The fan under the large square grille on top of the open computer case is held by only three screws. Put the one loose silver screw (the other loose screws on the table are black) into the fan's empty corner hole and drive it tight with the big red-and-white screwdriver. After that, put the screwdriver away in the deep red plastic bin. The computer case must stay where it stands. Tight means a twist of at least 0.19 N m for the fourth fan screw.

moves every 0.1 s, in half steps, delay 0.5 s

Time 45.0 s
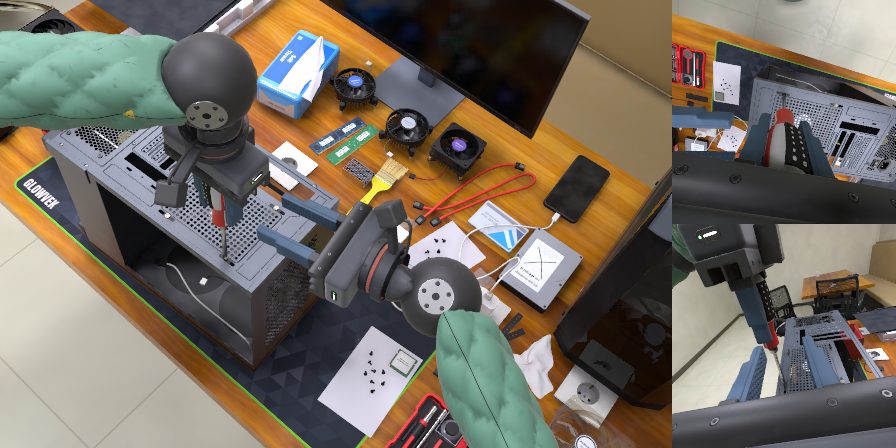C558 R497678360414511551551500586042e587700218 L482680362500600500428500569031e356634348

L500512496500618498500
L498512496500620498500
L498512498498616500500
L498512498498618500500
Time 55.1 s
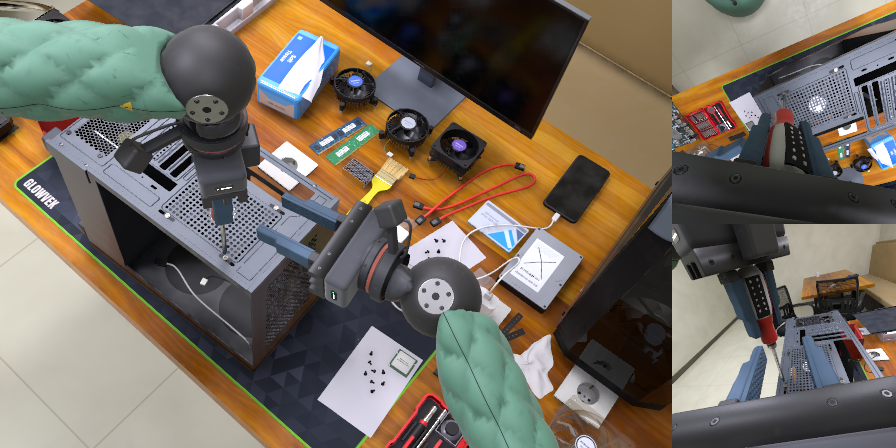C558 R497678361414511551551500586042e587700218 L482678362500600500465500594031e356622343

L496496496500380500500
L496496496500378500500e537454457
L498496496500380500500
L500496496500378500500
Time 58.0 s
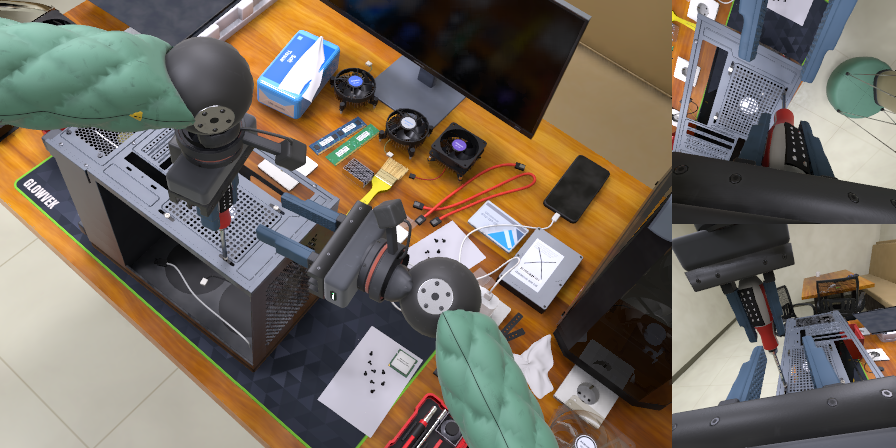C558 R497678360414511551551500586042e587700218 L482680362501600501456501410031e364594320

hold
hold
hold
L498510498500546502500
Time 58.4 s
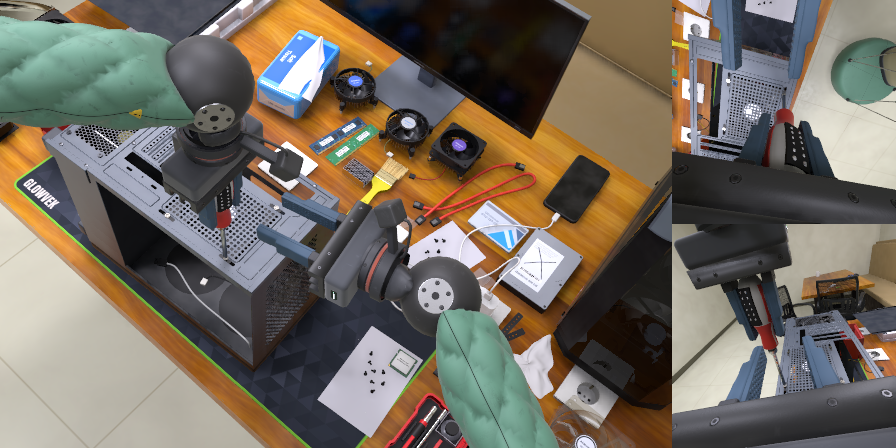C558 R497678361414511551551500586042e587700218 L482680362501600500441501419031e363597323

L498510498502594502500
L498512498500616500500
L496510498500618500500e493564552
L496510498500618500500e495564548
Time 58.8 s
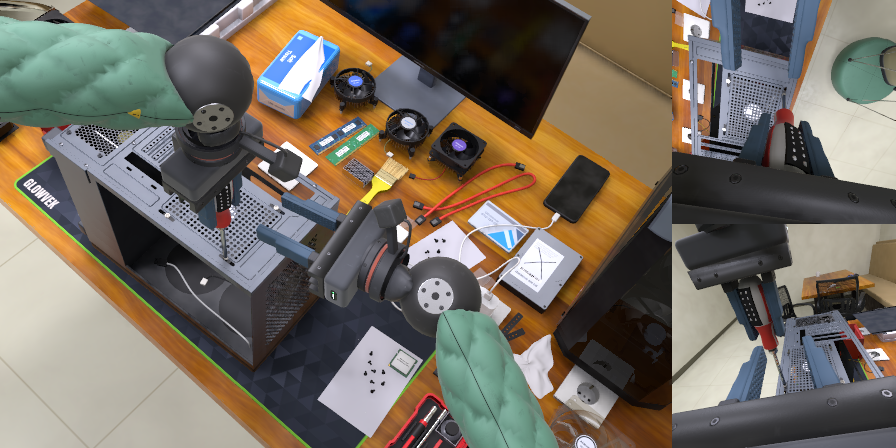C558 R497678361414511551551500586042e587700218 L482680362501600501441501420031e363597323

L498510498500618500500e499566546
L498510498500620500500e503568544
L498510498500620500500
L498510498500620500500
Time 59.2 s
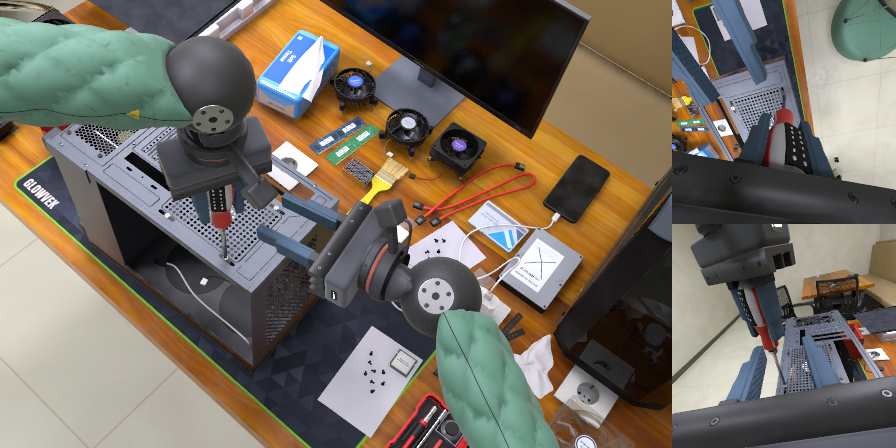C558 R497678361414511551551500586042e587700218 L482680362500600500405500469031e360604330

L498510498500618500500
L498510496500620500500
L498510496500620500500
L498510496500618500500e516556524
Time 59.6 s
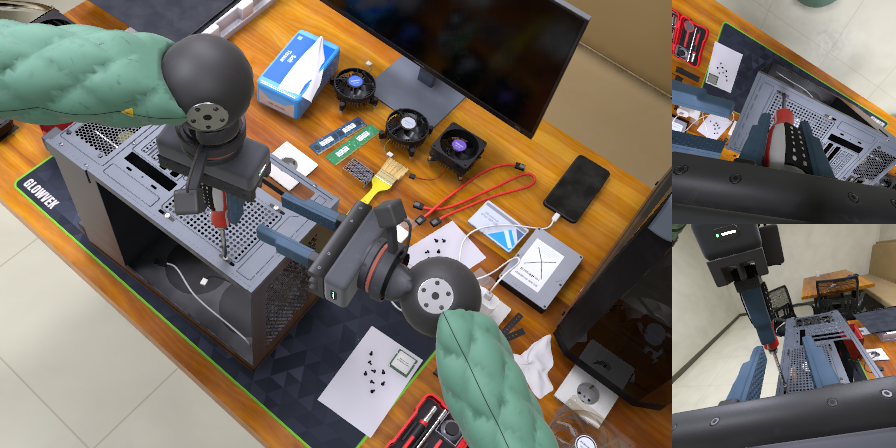C558 R497678361414511551551500586042e587700218 L482680362501600500413501550031e357614338

L498510498500618500500e516552520
L498510496500618500500
L498510496500618500500
L498510496500620500500
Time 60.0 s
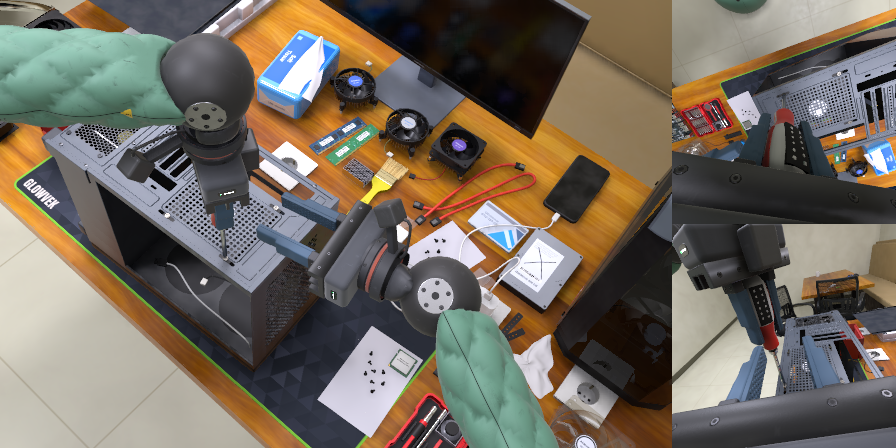C558 R497678361414511551551500586042e587700218 L482680362501600500478500598031e355625345

L498510498500620502500
L498510498500618502500
L498510496500620500500
L498510496500618500500e518540510
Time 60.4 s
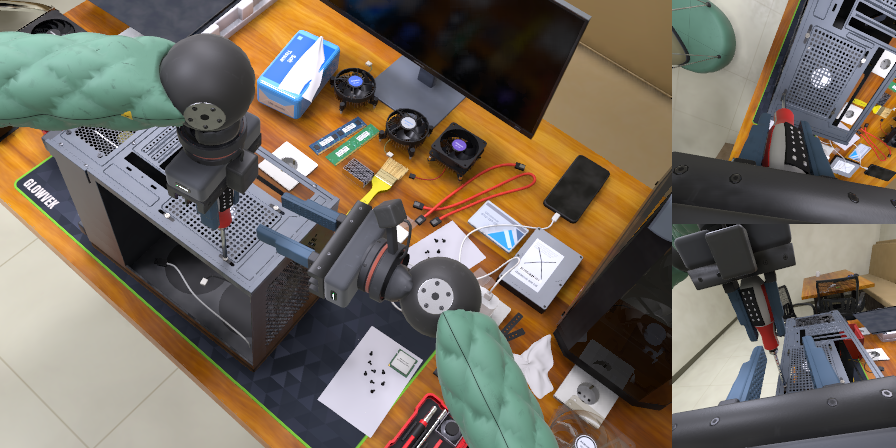C558 R497678361414511551551500586042e587700218 L482680362500600500557500582031e355633349

L498510496500610500500e518530506
L498510496502572502500e518524504
L498508496502526502500e516512500
L498496496500492500500e512480492
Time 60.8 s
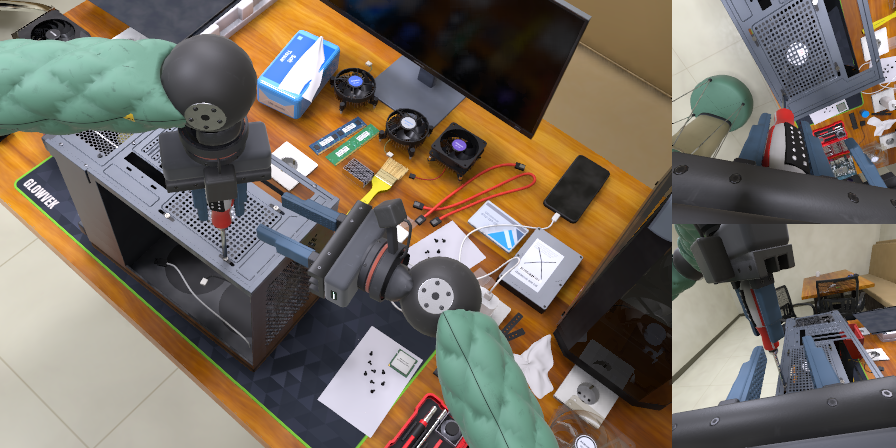C558 R497678361414511551551500586042e587700218 L482680362500600500599500512031e356642352

L498482498500468500500e510452482
L498480496500434500500e510450480
L498486496500404500500e512460482
L498492496500384500500
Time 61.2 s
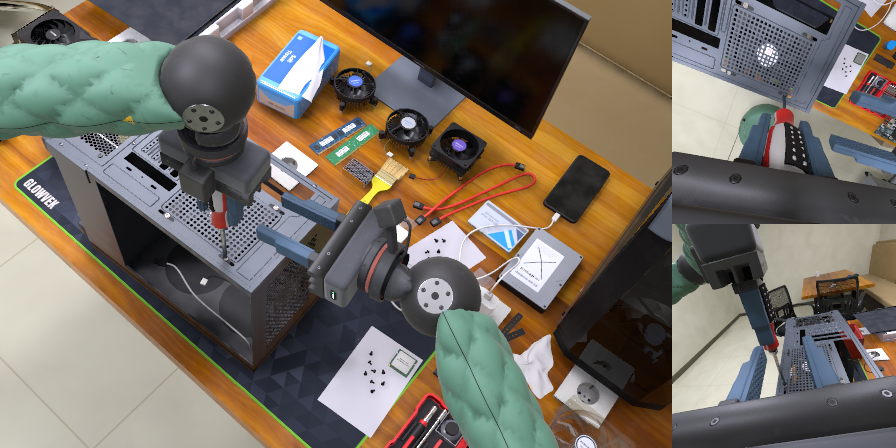C558 R497678361414511551551500586042e587700218 L482680362500600500588500452031e357646353

L496494498500380500500
L496496498500380498500
L498496498500380498500e512466482
L498496498500388500500
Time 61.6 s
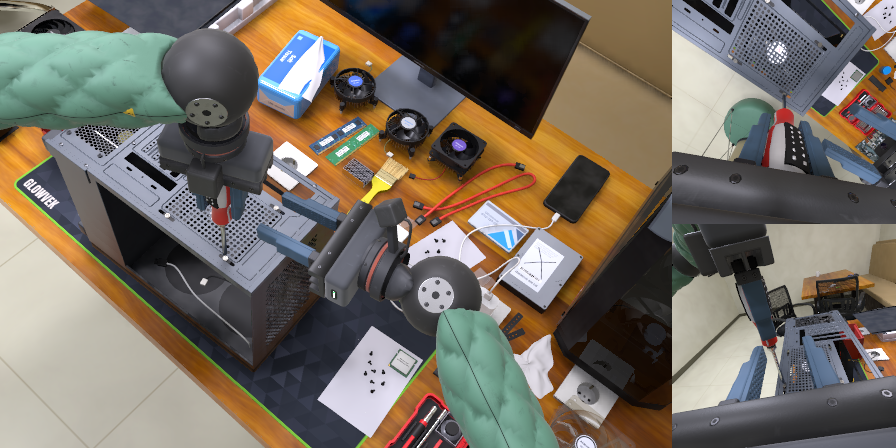C558 R497678361414511551551500586042e587700218 L482678362499600500599501484031e356638350

L498496498500396500500
L496496498500394500500e514484488
L496496498502388500500
L496496498500380500500
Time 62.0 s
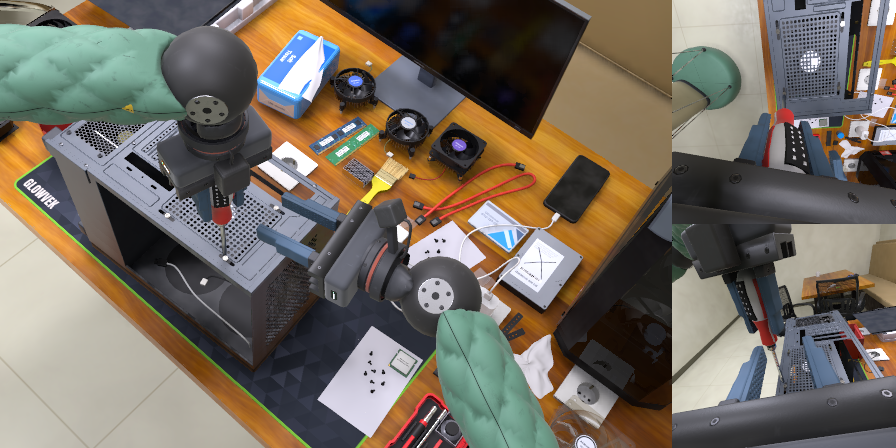C558 R497678361414511551551500586042e587700218 L482678362500600499577500564031e356630347

L498496498500380498500
L498496496500378498500
L496496496502378500500
L496496496500380500500e533454460
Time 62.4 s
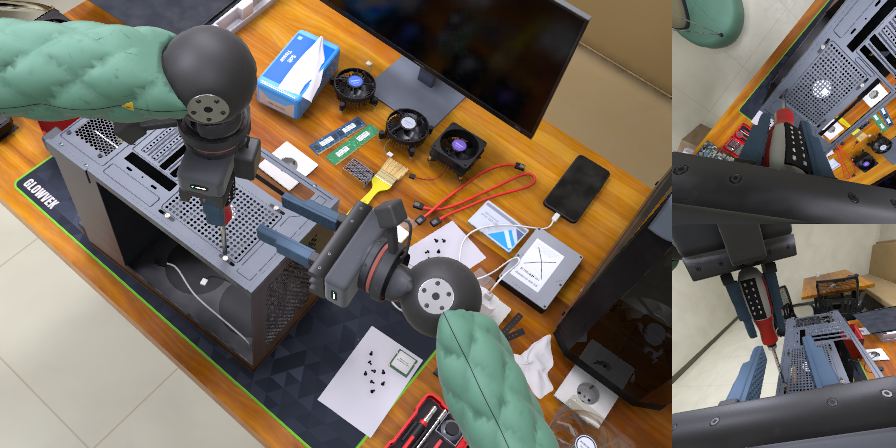C558 R497678361414511551551500586042e587700218 L482678362500600499509501600031e356622343

L498496496500380500500
L498496498500376500500
L498498498500378500500
L496496498500378500500e545458451
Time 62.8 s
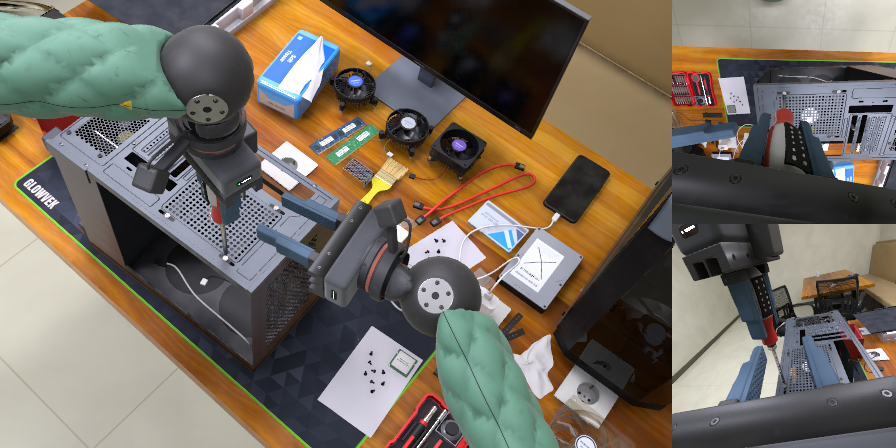C558 R497678361414511551551500586042e587700218 L482678362501600500430501572031e356613338

L496496496500382500500
L498496496500386500500
L498498496500392500500e545480463
L498498498500406500500e526504494
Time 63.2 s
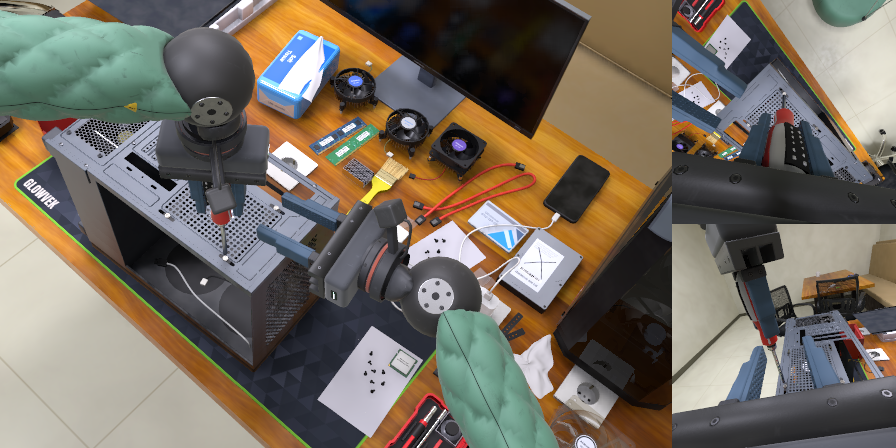C558 R497678361414511551551500586042e587700218 L482678362501600500400501492031e360602328

L498500498500444500500e514518514
L496500500500478500500
hold
hold
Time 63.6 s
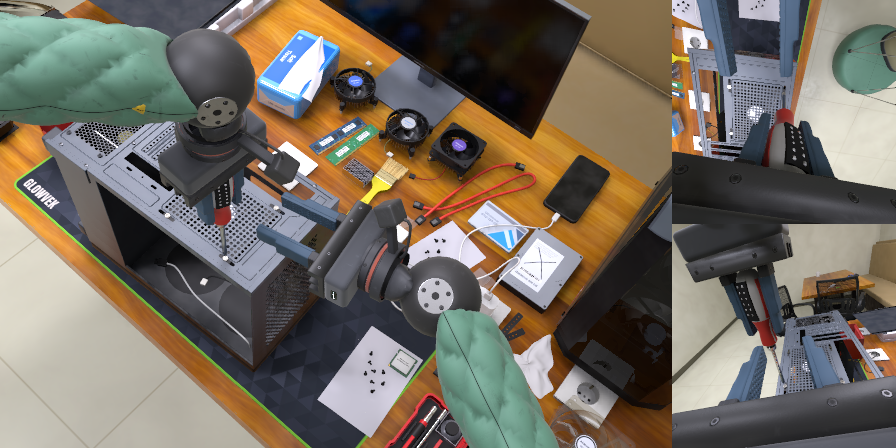C558 R497678361414511551551500586042e587700218 L482678362500600500439500420031e366591317

hold
hold
L498500498
L498506498
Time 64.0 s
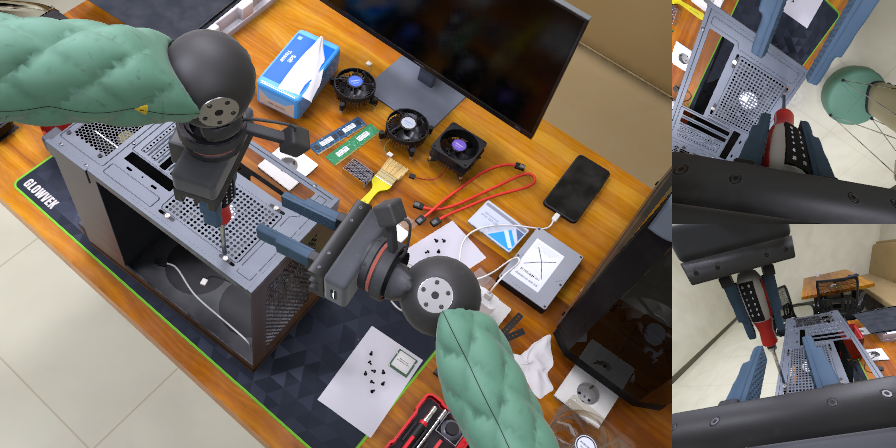C558 R497678361414511551551500586042e587700218 L482679363500600500470500405031e367590315

L498508496
L498508496500502500500
L498508498500512500500
L498510498500522500500
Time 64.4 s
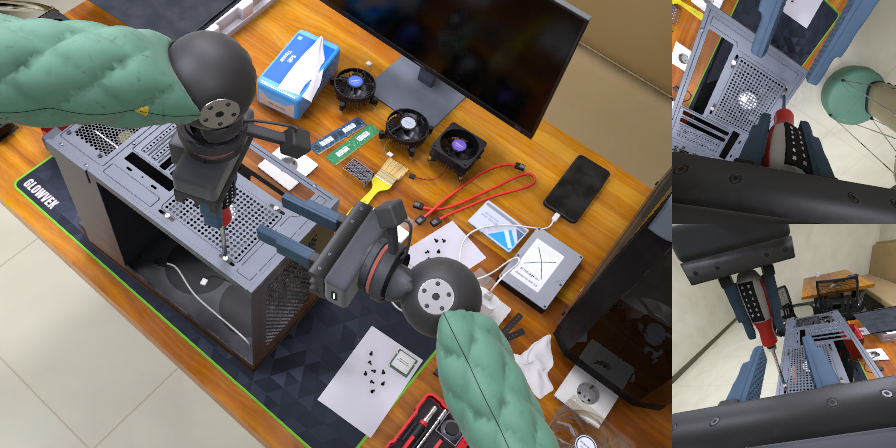C558 R497678361414511551551500586042e587700218 L482679362500600501470501405031e367590315

L498510498500528500500
L498510498500532500500
L498510498500534500500
L496510498500532500500
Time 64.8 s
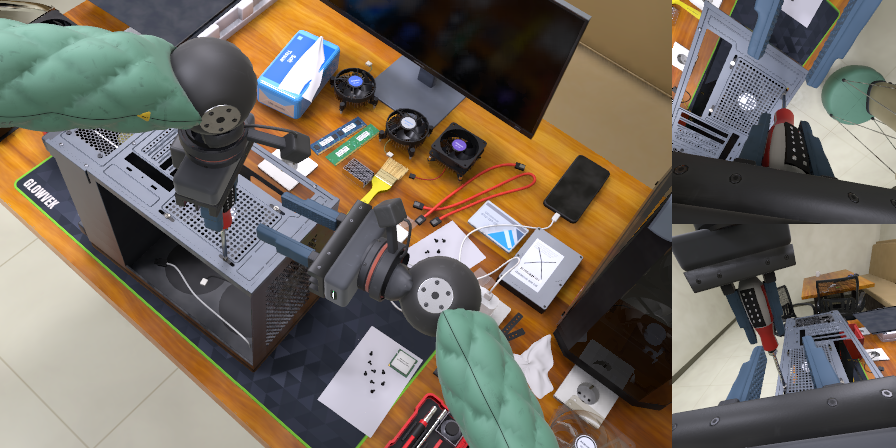C558 R497678361414511551551500586042e587700218 L482680362500600501469501405031e368591315

L496510498500522500500
hold
hold
L498510498500548500500
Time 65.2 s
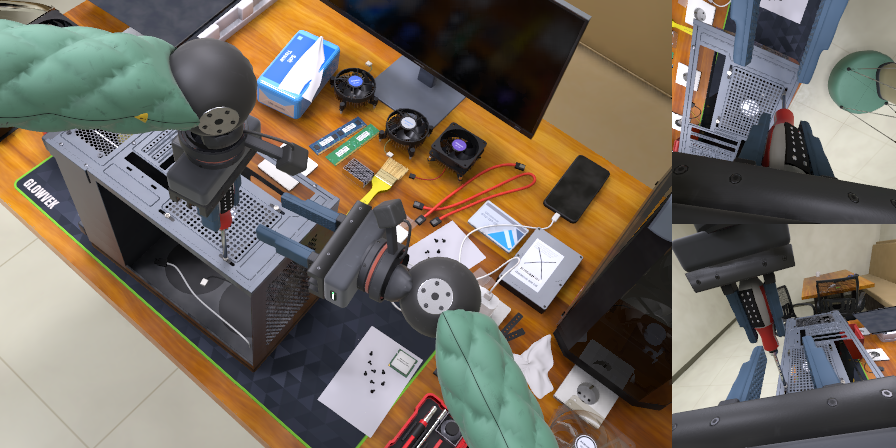C558 R497678361414511551551500586042e587700218 L482680362500600501451501413031e366593318

L498512498500594500500
L496512500498614500500
L496512498498618498500
L498512498500618498500
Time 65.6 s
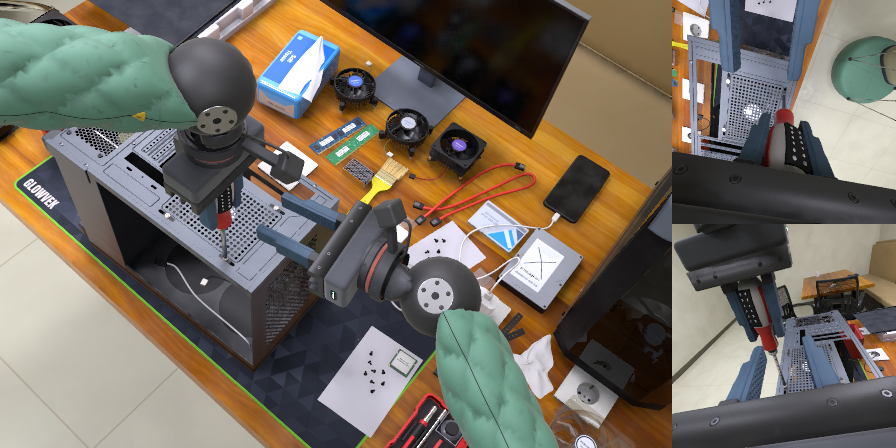C558 R497678361414511551551500586042e587700218 L482680362500600501441501419031e365595320

L498512498500620500500
L500512498500618500500
L500514498500620500500e503568542
L498514498500618500500e503564538
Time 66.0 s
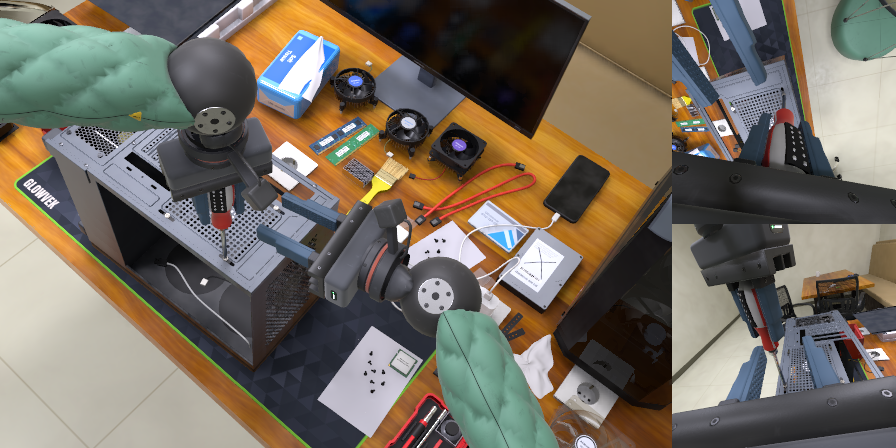C558 R497678361414511551551500586042e587700218 L482680362500600501405500469031e361601328

L498514498500620498500e505564536
L498514498498620498500
L498514498498620500500
L500514498500616500500
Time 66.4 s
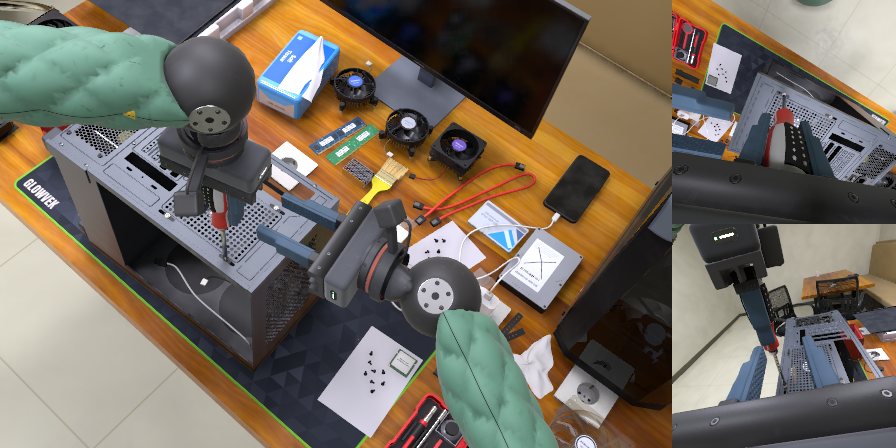C558 R497678361414511551551500586042e587700218 L482681362500600500413500550031e357613337

L500514498500618500500
L498514498498620500500
L498516498498622498500
L498516496500618498500e512550518
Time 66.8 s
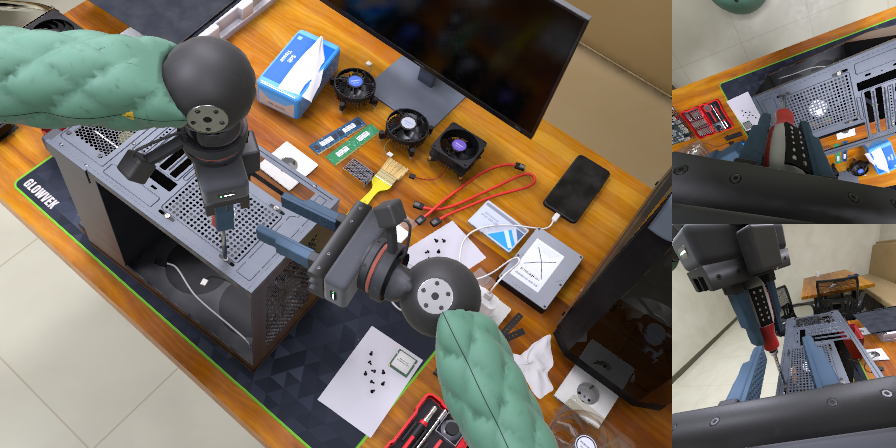C558 R497678361414511551551500586042e587700218 L482681362500600500479500598031e356623343

L498516496500618500500
L498516496500620500500
L500516498500622500500
L498516498498618500500
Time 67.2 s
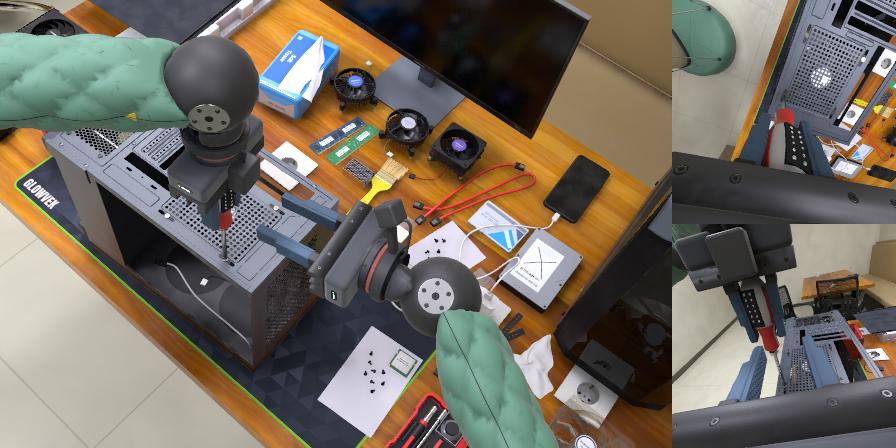C558 R497678361414511551551500586042e587700218 L482681362499600500559501581031e356633348

L498518498498614500500
L498518496500600500500
L498516496500580500500
L498516496500564500500
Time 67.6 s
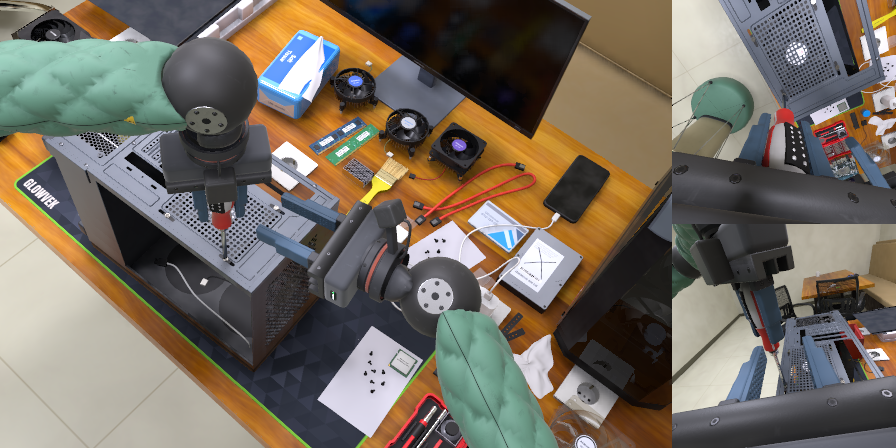C558 R497678361414511551551500586042e587700218 L482681362500600501600500510031e357640351

L498516498500552500500
L498516498500540500500
L498516498498530500500
hold
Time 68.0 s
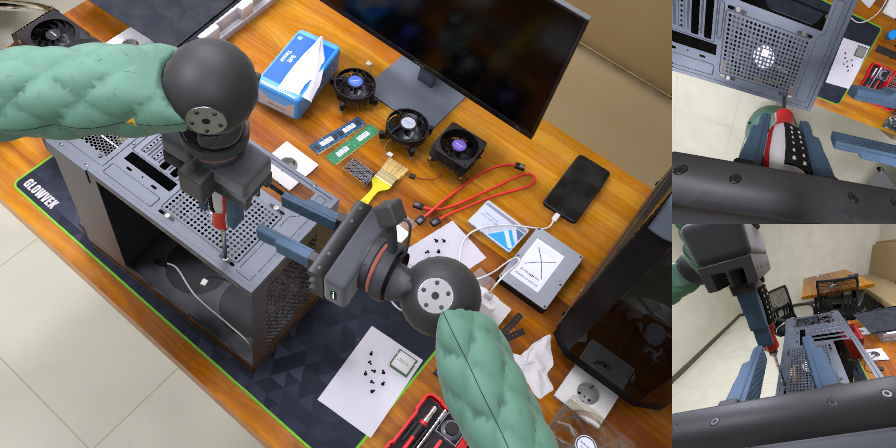C558 R497678361414511551551500586042e587700218 L482681362499600501580501440031e358647353

L498516498500508500500
hold
hold
R488498502498488496500 L498496498500500498500e506476492
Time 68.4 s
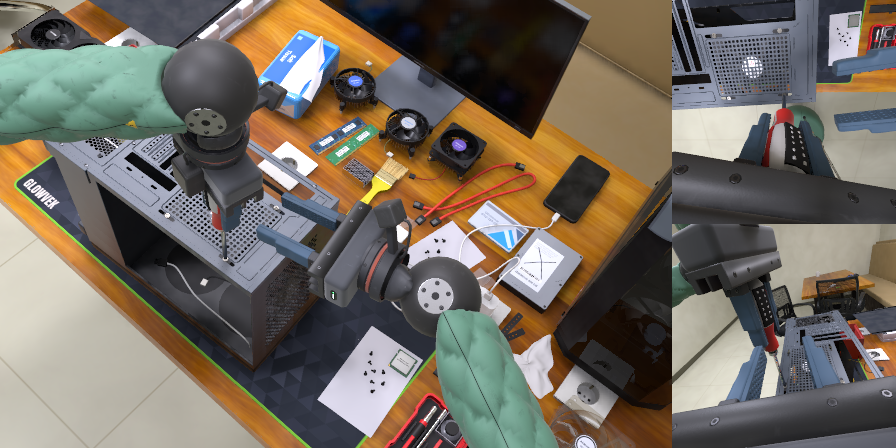C558 R497678361414511551551500586042e587700218 L482681362499600501557501418031e358649354

R476500508498474492500 L498478498498494498500e504450484
R464500513496462488500 L496466502498482498500e506454484
R458500513496456486500 L492460506500470500500
R458498511496454486500 L492458510502460500500
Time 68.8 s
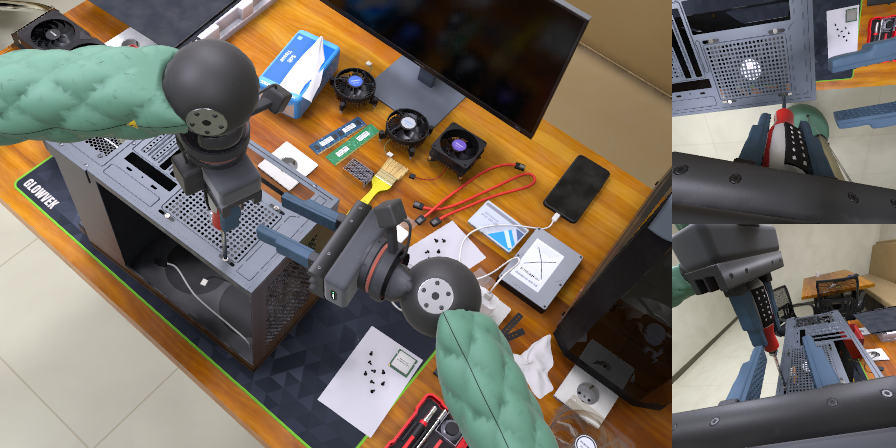C558 R497678361414511551551500586042e587700218 L482681362499600501553501415031e358650354

R460500509496458488500 L492456510500454500500
R456504507498474492500 L494460508500456500500
R452508503 L496466506500464500500
R456508499 L498478502500478500500
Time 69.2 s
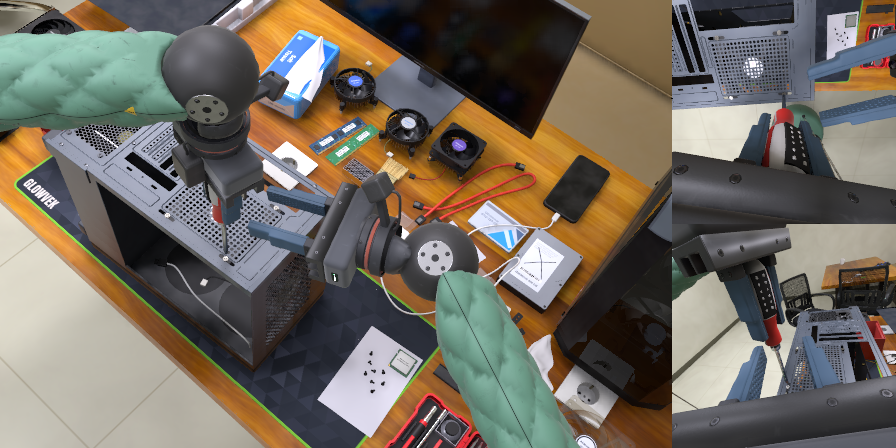C558 R492679363407517533533499594042e588697228 L482677363500600500560500420031e357642351

R464506499
R474504500
R484502500500500500460
R492498500500500500460 L496496498
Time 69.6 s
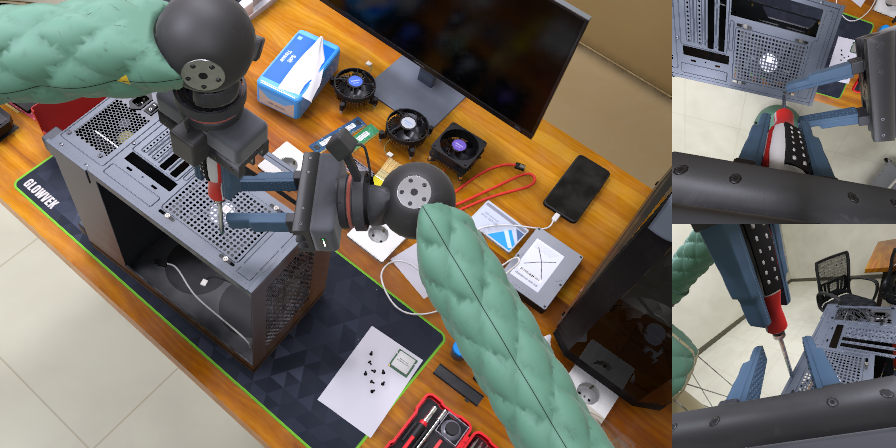C558 R484680366403524509510500600042e588688246 L481669366499600500582501442031e357636349

R496496498500500500460
R498496496500500500472
hold
hold
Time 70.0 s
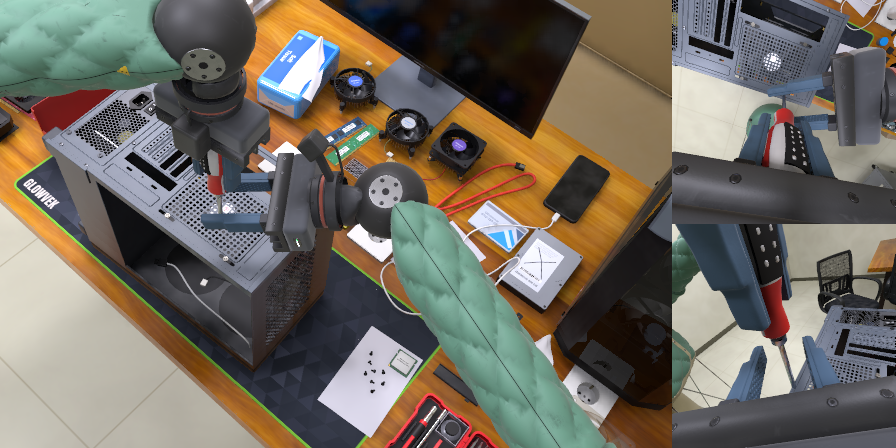C558 R477681366403524509509500600042e588686250 L481668366499600500585501447031e357634348

hold
hold
hold
L498498498502500500517
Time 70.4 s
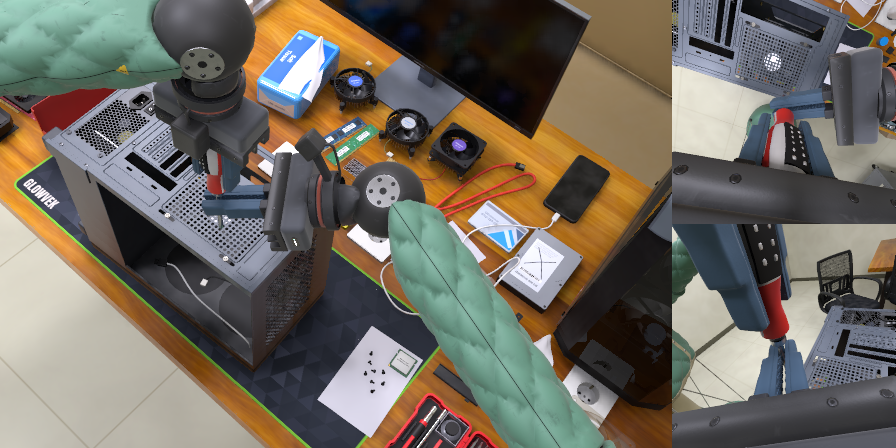C558 R477682366403524509509500600005e588686251 L481667366499600500585501447031e357634348

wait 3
L496496496500500498500
L496486498508500494500
L498476500518500486500
L500474500534500477500
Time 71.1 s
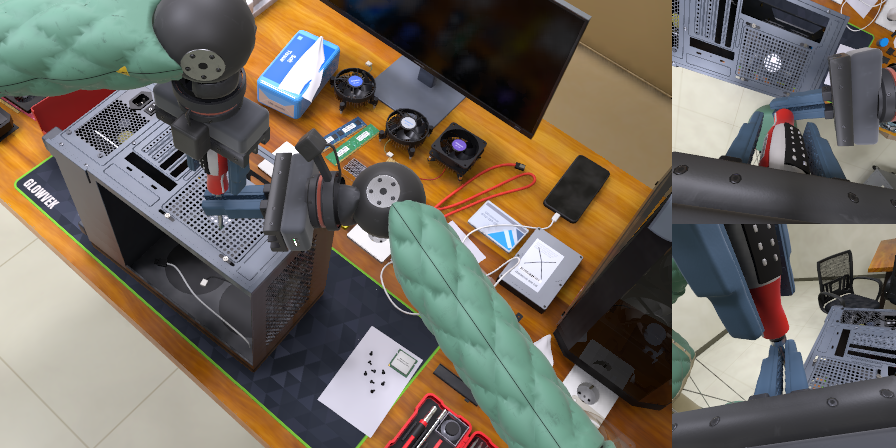C558 R477682366403524509509500600005e588686251 L481668366499600500585501447048e357634348

L498480502550500469500
L500486502561498463500
L500492504565500461500
L502500504563500461500
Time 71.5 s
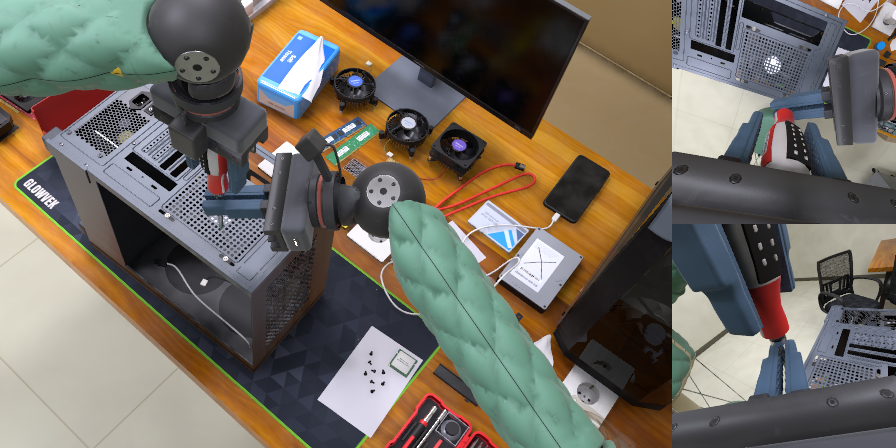C558 R477682366403524509509500600005e588686251 L481666366502600504585501447048e356633348

L502504502561500463500
L502508502563500461500e476468484
L502512500565500461500e495434462
L498512496544502473500e510448468
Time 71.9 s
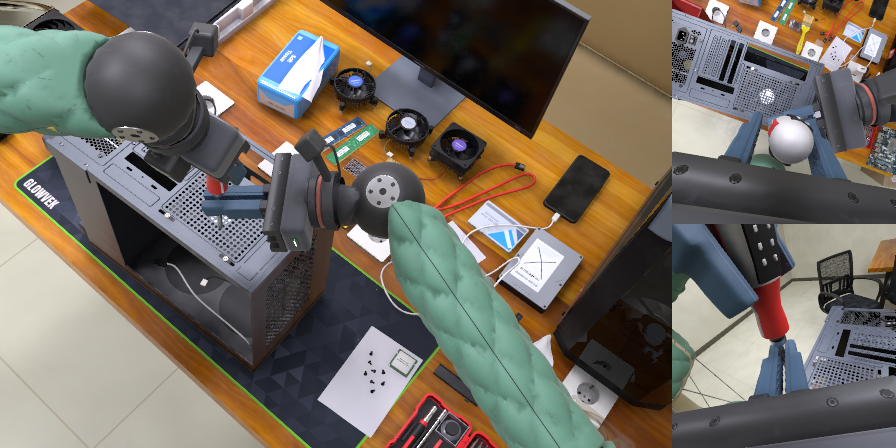C558 R477681366403524509509500600005e588686251 L481663367523589539586500448048e344627347

L498516494522502486460e514488492
L496512500508500494460
L496506502502500498460
L496498500500500500464
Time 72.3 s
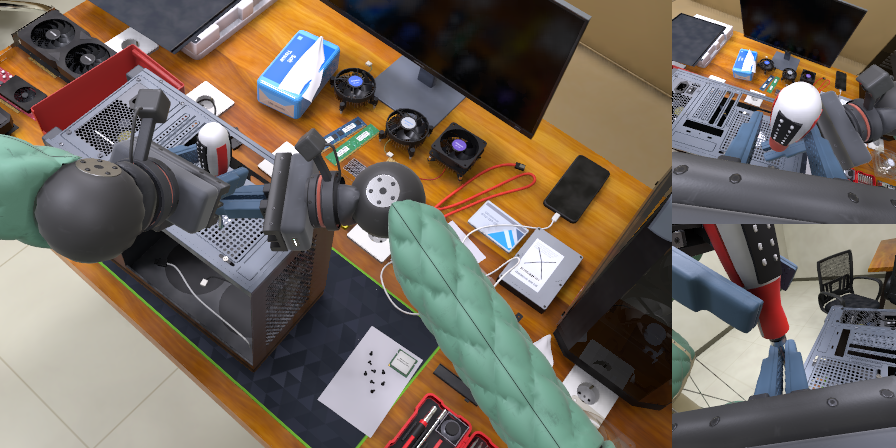C558 R477682366403524509509500600005e588686251 L482665369544554572586500448048e334620344

hold
hold
hold
hold
